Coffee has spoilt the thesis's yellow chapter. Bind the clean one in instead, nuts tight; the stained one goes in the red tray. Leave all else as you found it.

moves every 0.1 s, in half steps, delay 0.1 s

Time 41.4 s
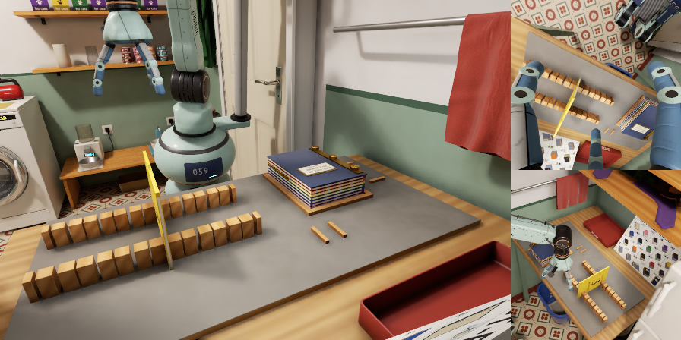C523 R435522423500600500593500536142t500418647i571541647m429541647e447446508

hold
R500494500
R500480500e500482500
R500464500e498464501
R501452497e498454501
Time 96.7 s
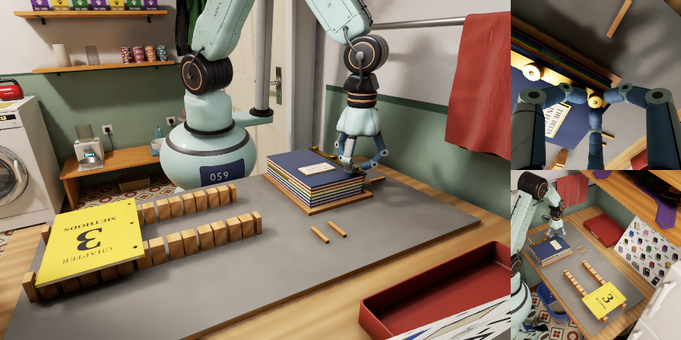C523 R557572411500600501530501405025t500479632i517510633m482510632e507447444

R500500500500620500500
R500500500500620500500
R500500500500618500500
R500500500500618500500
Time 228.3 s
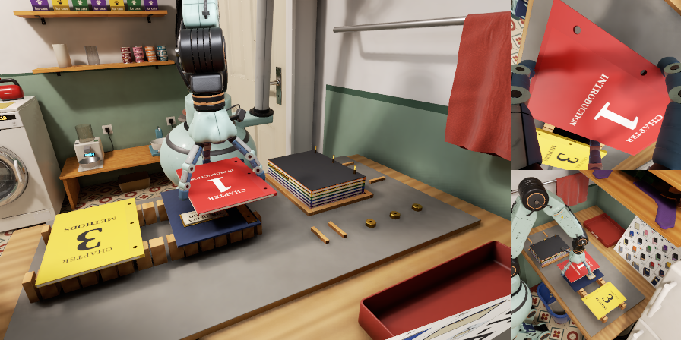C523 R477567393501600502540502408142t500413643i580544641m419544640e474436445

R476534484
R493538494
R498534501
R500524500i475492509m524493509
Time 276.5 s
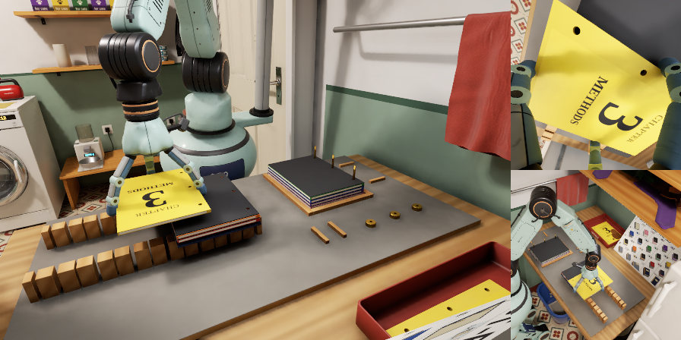C523 R452567385499600501540502409142t500414644i580544640m419545640e466439439

R595498555i476492508m524492509
R595500555
R595500555
R594498553
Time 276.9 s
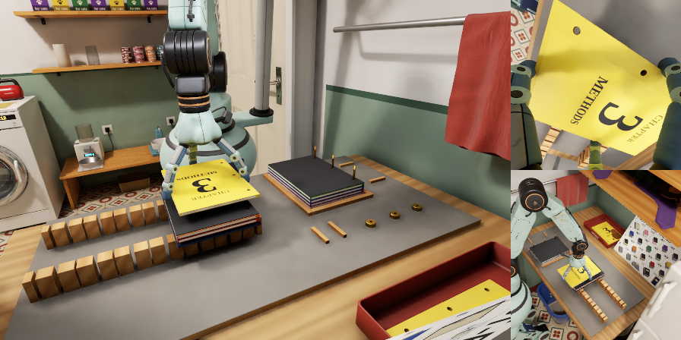C523 R473567396499600501540502409142t500414644i580545640m419545640e473435447

R597498554
R597498554
R597498554
R597500554
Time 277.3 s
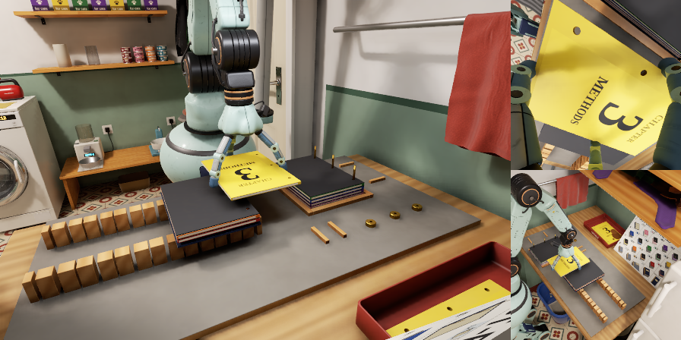C523 R494567408499600501541502409142t500414644i580545640m419545640e478433454

R595500555
R595498555
R597498554
R586500548
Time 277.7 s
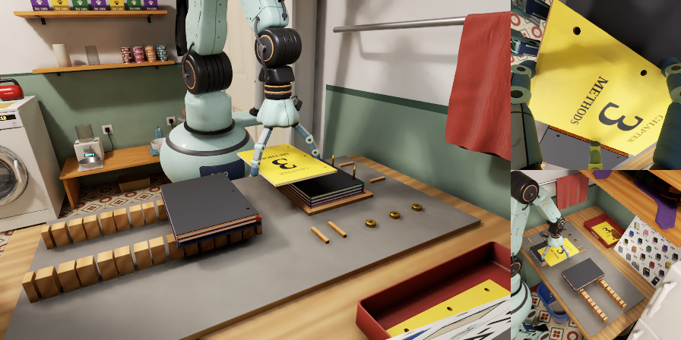C523 R515567420499600501540501409142t500414644i580545640m419545640e483433456

R574502540
R552506529
R533508517
R514506507t500509503i475492509m525492509
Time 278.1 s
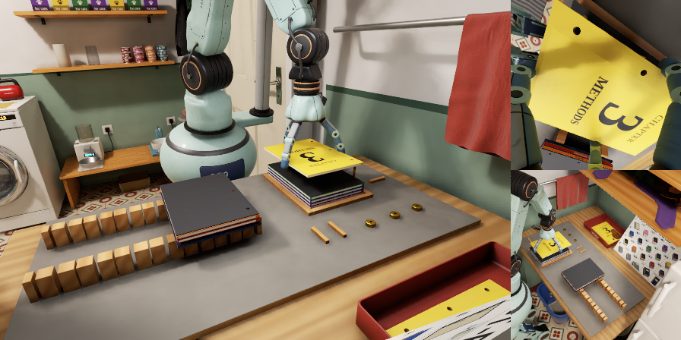C523 R531568428499600501541502409142t500414644i580545640m419545640e489435456

hold
hold
hold
R502502499
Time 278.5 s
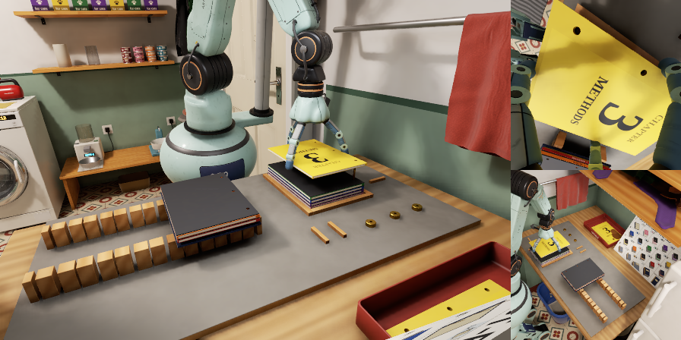C523 R532569429499600502541502409142t500414643i580545640m419545640e491435456

R502506499
R500508500
R499510498
R499510498
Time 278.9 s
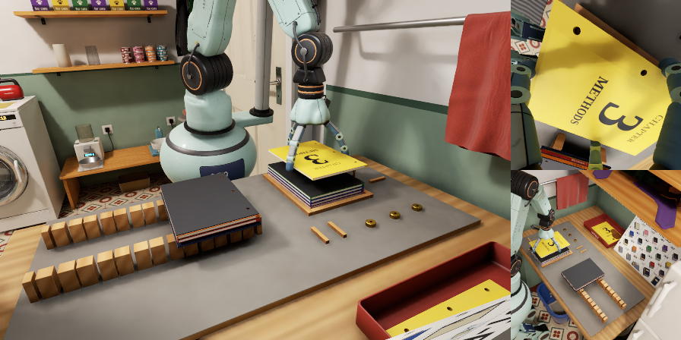C523 R533570429499600502541502409142t500414643i580545640m419545640e492436455

R500510500
R500510500
R500510500
R500510500
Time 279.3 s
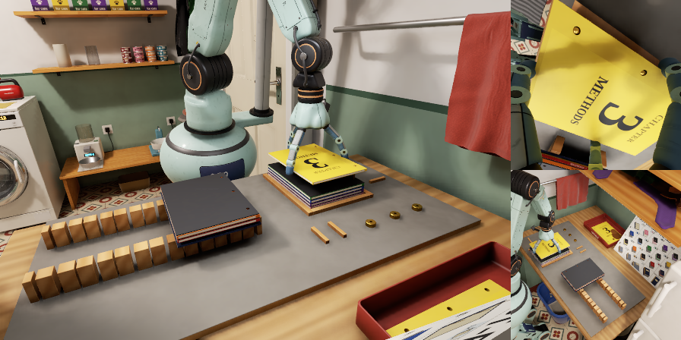C523 R533572429499600502541502409142t500414643i580545640m419545640e493437454

R500510500
R500498500
hold
hold
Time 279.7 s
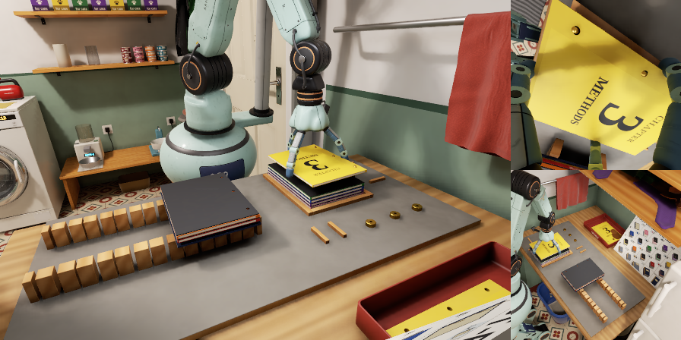C523 R533573429501600502541502409142t500414643i580545640m419545640e493437453

hold
hold
Rt501508503i474493509
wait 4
R503502501
R501502502
hold
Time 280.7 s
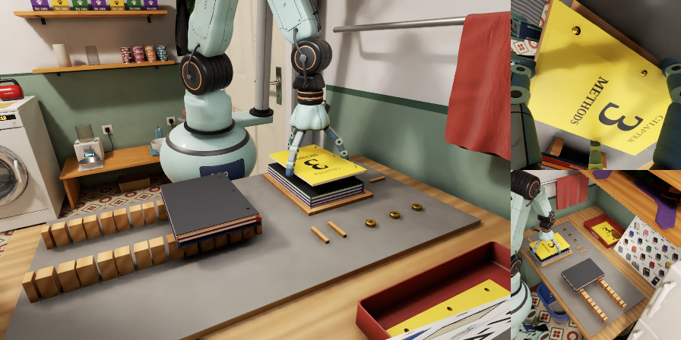C523 R533573429500600502541502409142t500414643i580545640m419545640e494437453

R498500501m526493509
Rt501507502i474492509
hold
R499500498
Rt501507503
R499500498t501507503
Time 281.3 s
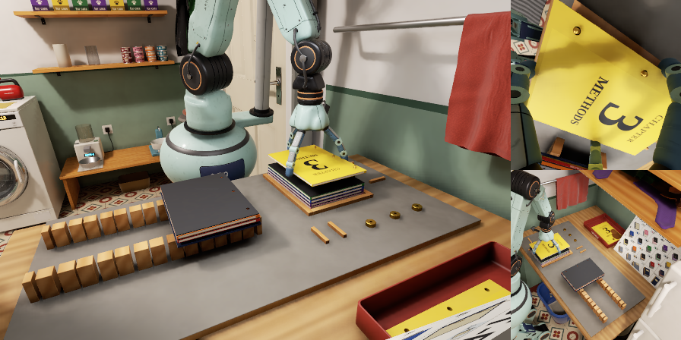C523 R532573429500600502541502409142t500414643i580545640m419545640e494437453

R502502499t501507503
Rt501507503
R501500502
hold
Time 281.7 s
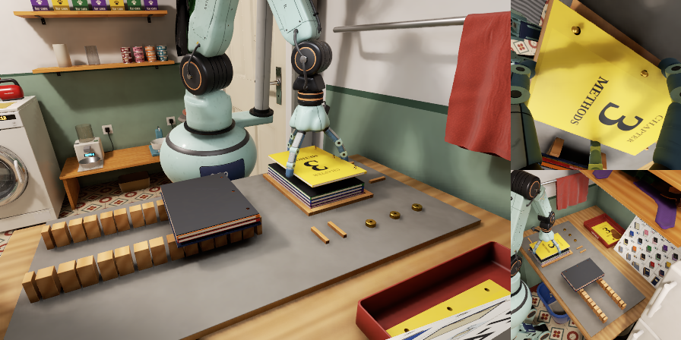C523 R533574429500600502541502409142t500414643i580545640m419545640e494437453

Rt501507502
Rt501507502
R500500500
R500504500
R500506500t501506503
R500508500t501506503
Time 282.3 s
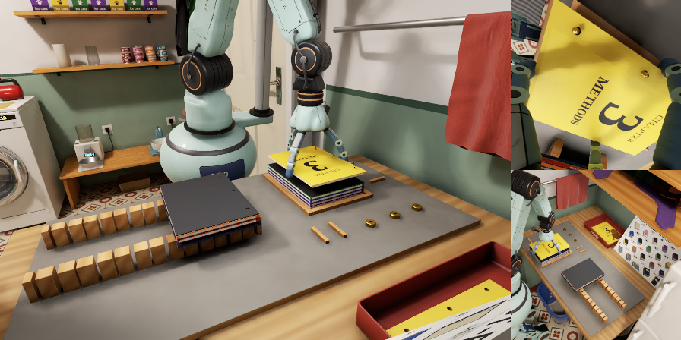C523 R533574429500600502541502409142t500414643i580545640m419545640e494437453

R500508500
R500506500
R500506500t501506502
R500508500t501506502i473492509
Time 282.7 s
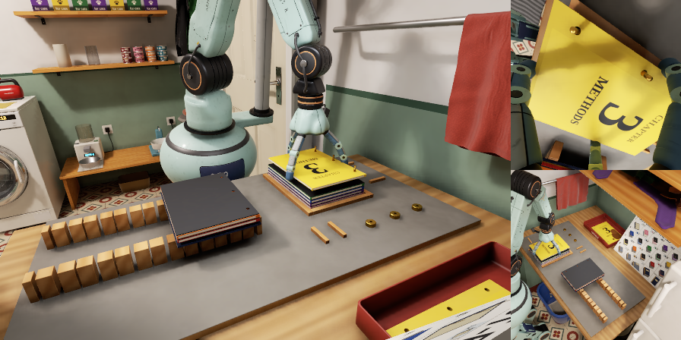C523 R533576429500600502541502409142t500414643i580545640m419545640e496438452

R500508500t501506502
R500506500t501506502
R500506500t501506502
R500508500t501506502
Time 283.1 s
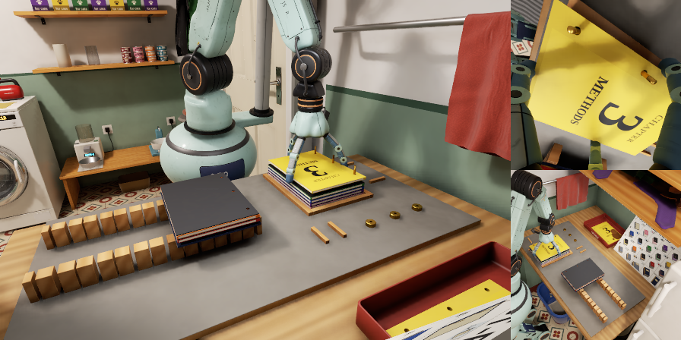C523 R533577429500600502541502409142t500414643i580545640m419545640e497439451

R500506500t501506502
Rt501506502
Rt501506502m527494509
hold
Rt501506503i473493509
R499502498t500504502i485495507m515495507
Rt500501500i497499501m503499501
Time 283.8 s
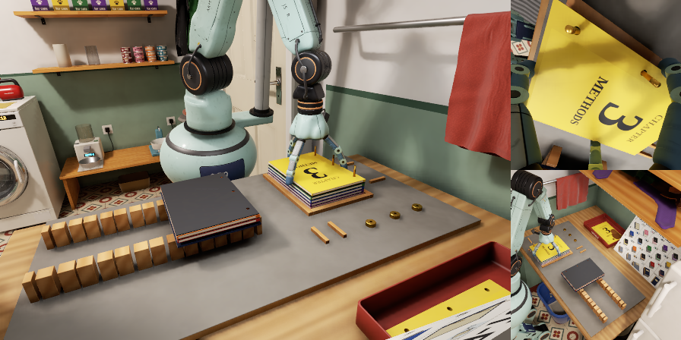C523 R533579429499600502541502409142t500414643i580545640m419546640e498440450

R500500500t500498499i501501499m498501499
Rt500496497i503502497m497502497
Rt500490493i507505495m493505495
Rt500488492i508506493m492506493
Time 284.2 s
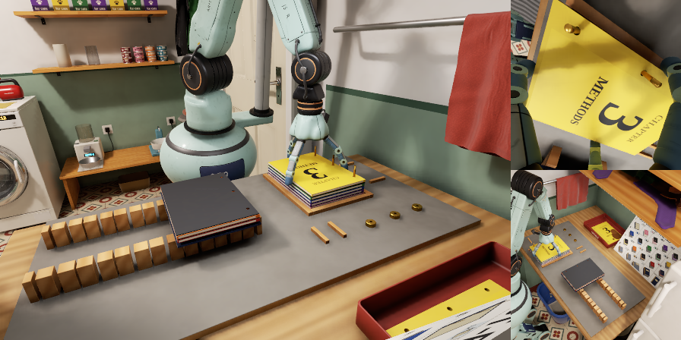C523 R533579429500600502541502409142t500411642i582546639m417546638e498440450

Ri505504496m496503497
Rt500495497
R500492500
R500476500
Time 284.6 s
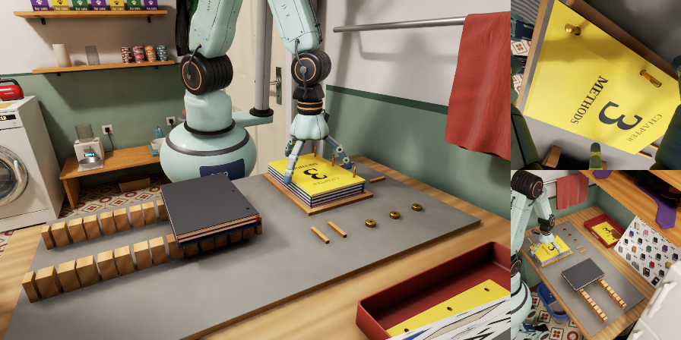C523 R532579429500600502541502409142t500400634i588551634m411551633e498440450

R497454499t500499500
R491432495m500501500
R476430484
R447452465
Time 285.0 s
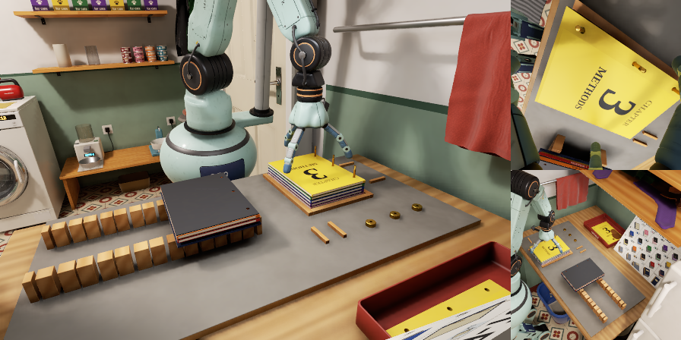C523 R532569429500600501541501409142t500398633i588551634m411551634e491435456

R426476450501502502500
R418490444
R415492443
R413494442
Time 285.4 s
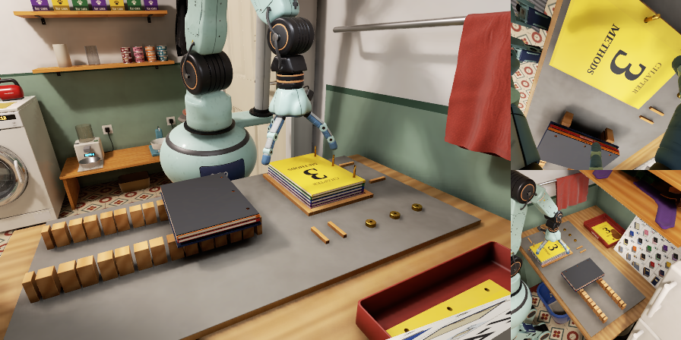C523 R518562420500600502540502408142t500398634i588551634m411552634e481432459

R413494442
R415496443
R415496443
R413494442
